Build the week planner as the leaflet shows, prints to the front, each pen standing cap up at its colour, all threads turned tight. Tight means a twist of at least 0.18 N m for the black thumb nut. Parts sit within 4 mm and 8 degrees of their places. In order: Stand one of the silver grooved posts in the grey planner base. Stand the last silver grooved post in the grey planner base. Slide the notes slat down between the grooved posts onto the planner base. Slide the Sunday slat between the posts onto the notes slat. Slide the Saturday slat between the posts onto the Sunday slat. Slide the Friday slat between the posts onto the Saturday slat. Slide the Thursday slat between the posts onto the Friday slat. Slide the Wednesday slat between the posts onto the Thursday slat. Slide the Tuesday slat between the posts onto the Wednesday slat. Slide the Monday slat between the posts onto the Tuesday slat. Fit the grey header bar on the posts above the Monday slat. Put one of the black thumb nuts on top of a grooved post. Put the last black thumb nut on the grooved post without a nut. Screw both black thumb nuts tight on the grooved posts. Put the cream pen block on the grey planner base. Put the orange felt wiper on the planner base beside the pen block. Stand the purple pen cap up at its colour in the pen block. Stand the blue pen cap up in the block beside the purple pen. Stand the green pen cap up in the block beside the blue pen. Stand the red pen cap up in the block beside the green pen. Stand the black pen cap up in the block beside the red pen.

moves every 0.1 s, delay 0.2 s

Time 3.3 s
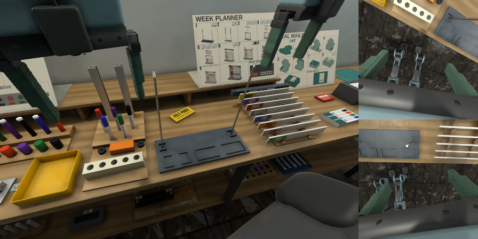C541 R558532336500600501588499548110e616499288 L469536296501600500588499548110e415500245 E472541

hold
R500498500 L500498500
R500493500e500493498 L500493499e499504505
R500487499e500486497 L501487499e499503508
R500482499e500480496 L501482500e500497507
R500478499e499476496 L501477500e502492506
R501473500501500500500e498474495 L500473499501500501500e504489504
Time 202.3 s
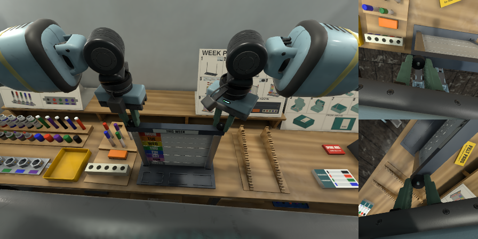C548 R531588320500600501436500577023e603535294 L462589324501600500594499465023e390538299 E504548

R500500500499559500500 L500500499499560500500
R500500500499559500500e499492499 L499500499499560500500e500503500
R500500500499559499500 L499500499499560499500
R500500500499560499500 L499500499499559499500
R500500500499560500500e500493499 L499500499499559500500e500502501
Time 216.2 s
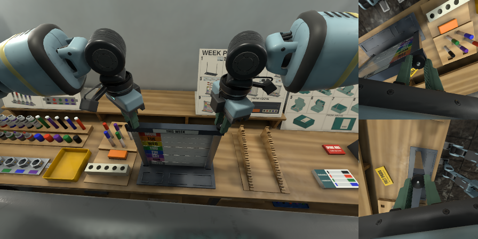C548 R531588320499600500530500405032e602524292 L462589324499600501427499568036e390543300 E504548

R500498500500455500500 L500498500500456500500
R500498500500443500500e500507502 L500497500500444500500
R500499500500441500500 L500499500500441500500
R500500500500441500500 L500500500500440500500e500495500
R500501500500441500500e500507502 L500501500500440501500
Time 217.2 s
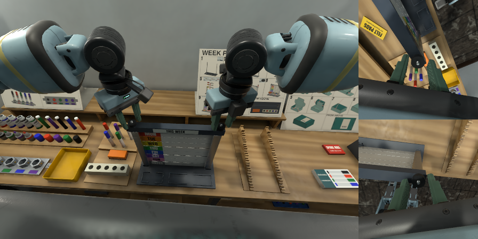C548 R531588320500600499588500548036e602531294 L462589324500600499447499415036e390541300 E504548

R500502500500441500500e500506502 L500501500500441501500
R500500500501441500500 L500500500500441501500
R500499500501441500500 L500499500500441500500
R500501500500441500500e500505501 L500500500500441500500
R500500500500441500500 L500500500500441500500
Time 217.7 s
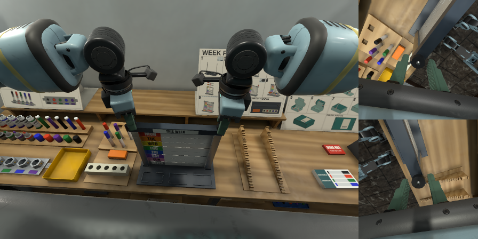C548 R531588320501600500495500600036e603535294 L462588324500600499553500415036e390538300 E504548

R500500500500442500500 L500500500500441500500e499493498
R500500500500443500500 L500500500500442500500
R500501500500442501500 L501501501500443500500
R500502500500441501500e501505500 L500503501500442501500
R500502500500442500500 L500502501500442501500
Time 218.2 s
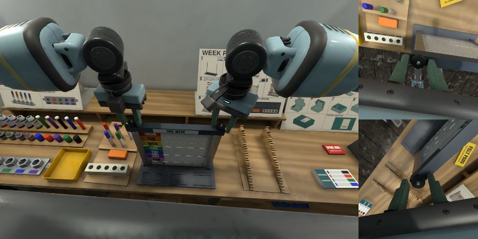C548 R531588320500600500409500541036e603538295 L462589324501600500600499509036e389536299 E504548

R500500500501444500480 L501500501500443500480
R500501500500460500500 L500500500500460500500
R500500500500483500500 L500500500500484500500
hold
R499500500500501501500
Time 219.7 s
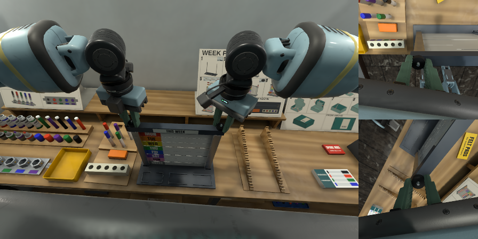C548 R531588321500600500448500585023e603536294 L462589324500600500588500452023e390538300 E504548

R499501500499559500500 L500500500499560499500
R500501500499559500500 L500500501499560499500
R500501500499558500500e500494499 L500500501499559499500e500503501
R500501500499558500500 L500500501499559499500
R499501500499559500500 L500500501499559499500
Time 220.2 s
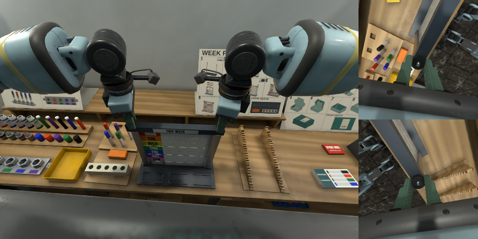C548 R531589321500600500553500585023e603533294 L462590324499600500495500400023e390540301 E504548

R499501500499559500500e499493499 L500500501499559500500e500502501
R499501500499559500500 L500500501500559500500
R499501500500559500500 L500500501500559500500
R499501500500558500500e499493498 L500500501500559499500e500501500
R499501500500559500500 L500500501499559499500
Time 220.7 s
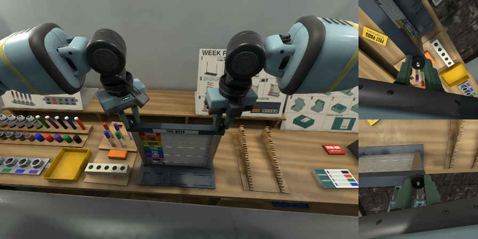C548 R531588321500600500599500490023e602529293 L462589324499600500408499460023e390542301 E504548

R499501500500559500500 L501500501500559500500
R499501500500558500500e499491498 L501500501500558499500
R499501500500541500500 L501500501500541499500
R499501500500517500500 L501500501500518499500
hold
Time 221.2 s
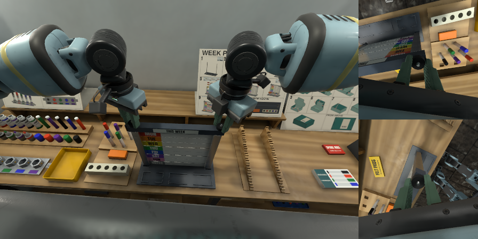C548 R531589321500600500539500408023e602525292 L462589324499600500421499562023e390544301 E504548

hold
R500500500500500500500 L500500500500500500500
hold
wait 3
R500500500500501500513 L500500501500501500513
R499501500499503500500 L501500501500502500500
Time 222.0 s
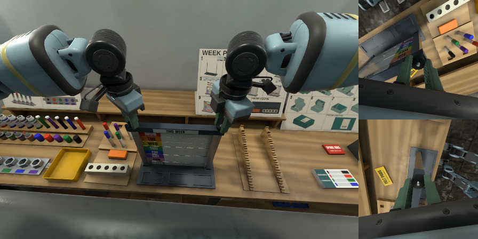C548 R531589321500600501532501405023e602525292 L462589324499600501427499568023e390544301 E504548

R499500500499491500500 L501499500500491499500
R500498500500469500500 L500498500500469500500
R500498500500453501500 L500498500500453500500
R501499500500448501500e502506501 L500499500500448500500e500496500
R501500500500448500500 L500500500500448500500
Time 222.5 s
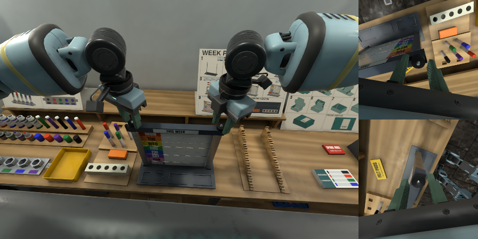C548 R531588320500600500565500424036e602527293 L462589324499600500406499535036e391544301 E504548

R500500500501448500500 L500500500500448501500
R499500500500448500500e500506501 L500500500500448501500
R500500500500448500500 L500500500500448501500
R500501500500448500500 L499500499500448500500
R501503500500449500500e501506501 L499503499500448500500e498497499
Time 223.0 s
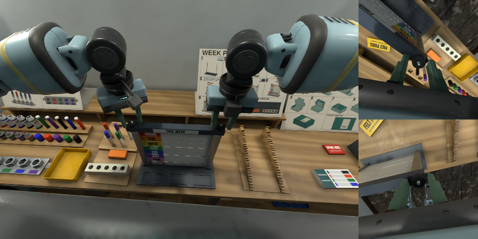C548 R531588321500600500599500512036e602530293 L462589324499600500419499442036e391542301 E504548

R500501500500448500500 L499502500500448500500
R500500500500448500500 L500500500500448500500
R500500500500460500480 L500500499500460501480
R500500500500481500500 L500500500500480501500
R500500500500495500500
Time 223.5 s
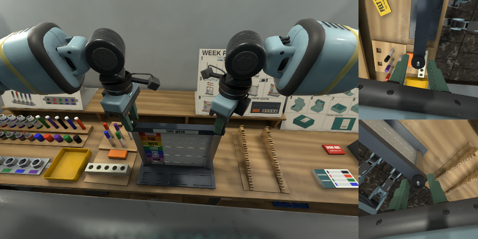C548 R531588321500600499552500586035e603534294 L462589324500600499496499400032e390541300 E504548

hold
hold
R500500500500500500492 L500500500500501500492
R500500500500506500500 L500500500500506499500
R500500500500516500500e501495499 L500500500500516499500
R500500500500523500500 L500500500500523500500e500498500
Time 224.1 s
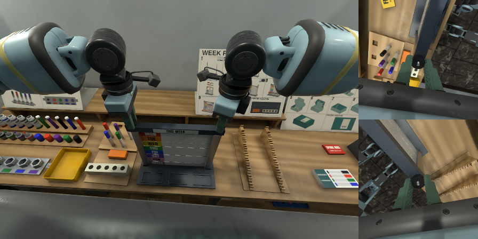C548 R531588321501600499548500587023e603534294 L462589324500600499500499400023e390541300 E504548

R500500500500525500500 L500500500500525500500
R500500500500526500500 L500500500500525500500
R500500500500526500500 L500500500500525500500
R500500500500525500500 L500500500500526500500
R500500500500525500500 L500500500500526500500
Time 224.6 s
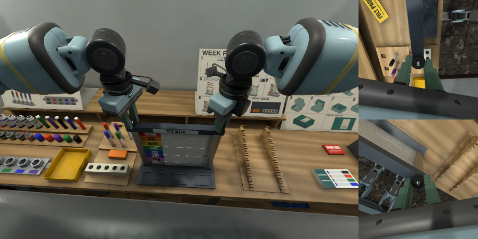C548 R531588320500600499581500558023e603532294 L462589324500600500458499409023e390542300 E504548

R500500500500525500500e499495499 L500500499500525500500
R500500500500525500500 L500500499500525500500
R500500500500525500500 L500500499499525500500e500498500
R500500500500525500500 L500500500499525500500
R500500500500522499500 L500500500499522500500
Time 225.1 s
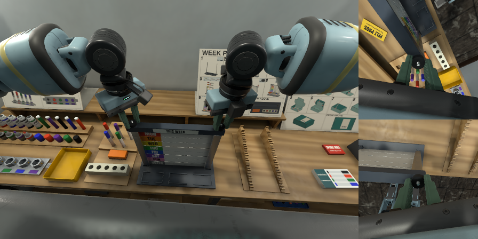C548 R531589321500600500599500515023e603531293 L462589324499600500421499439023e390542301 E504548

R500500500500515499500 L500500499500515500500
R500500500500510500500 L500500499500510500500
R500500500500509500500 L500500499500509500500
R500500500500509500500 L500500499500509500500
R500500500500498500500 L500500500500498500500
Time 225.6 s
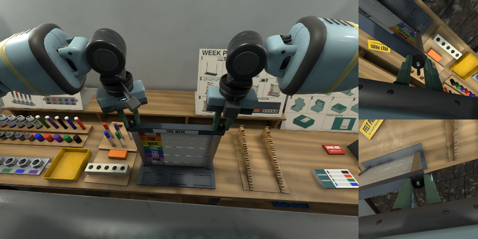C548 R531589320500600500599500484023e603530293 L462589324499600500406499466023e390543300 E504548

hold
hold
hold
hold
R500500500500500500513
R500500500500502500500
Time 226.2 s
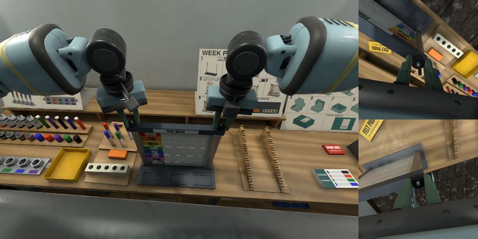C548 R531589321500600500599500484023e603530293 L462589324499600500406499466023e390543301 E504548

R500499500500498500500
R500498500500480500500
R500498500500464500500
R500499500500458500500e500502500
R500500499500458500500
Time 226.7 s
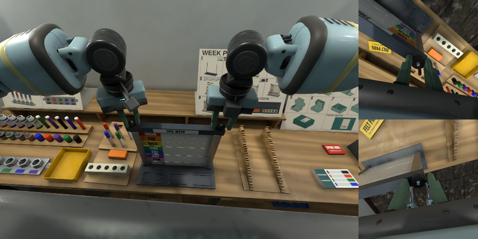C548 R531588321500600500600500502036e603531293 L462589324499600500406499466023e390543301 E504548

R500501499500458500500
R500503500500458500500
R500501501500457500500
R500500500500462500480e501502501
R500500500500479500500
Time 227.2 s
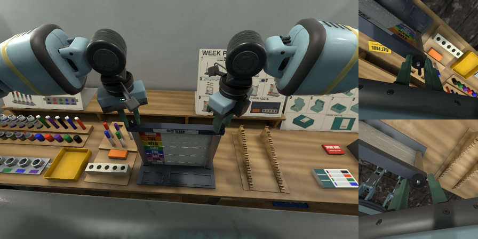C548 R531589321500600500568500573036e603535294 L462590324499600500406499466023e390543301 E504548

R500500500
hold
R500500500500503500500
R500500500500513500500
R500500500500522500500
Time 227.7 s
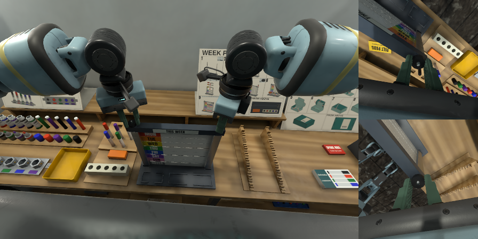C548 R531588320500600499546500589025e603534294 L462589324499600500406499466023e390543300 E504548

R500500500500525500500
R500500500500524500500
R500500500500518500500
R500500500500496500500
hold
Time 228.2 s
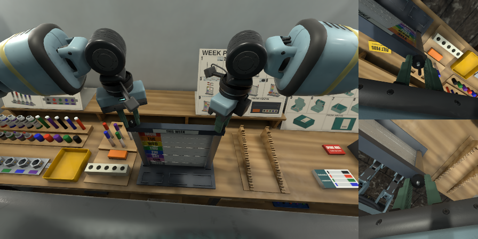C548 R531588320500600500575500566025e603534294 L462589324499600500406499466023e390543300 E504548

hold
hold
hold
R500500500500501500500 L500500500500501500500
R500500500500507500500 L500500500500508500500
R500500500500513500500 L500500500500514500500
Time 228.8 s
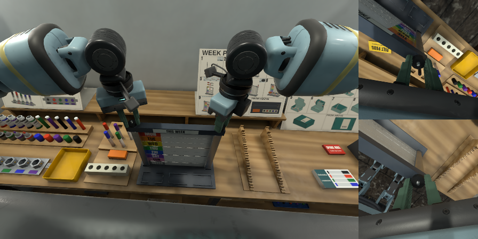C548 R531588320500600500571500570025e603534294 L462589324499600500406499466023e390543300 E504548

R500500500500511500500 L500500500500511500500
hold
hold
R500500500500502500500
R500500500500507500500
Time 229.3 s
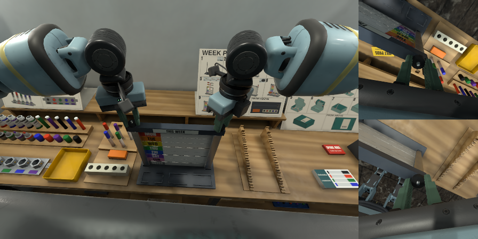C548 R531588320500600500580500560025e603534294 L462589324499600500402499478023e390543301 E504548

R500500500500513500500
R500500500500516500500
R500500500500515500500e500495499
R500500500500509500500
hold
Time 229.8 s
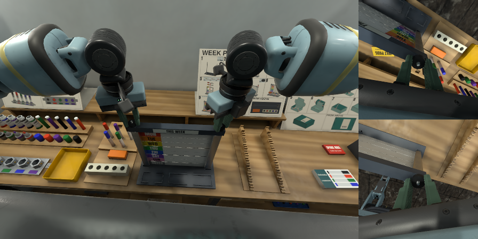C548 R531588320500600500591500542024e603533294 L462589324499600500402499478023e390543300 E504548

hold
R500500500499501500513 L500500500500501500513
hold
hold
hold
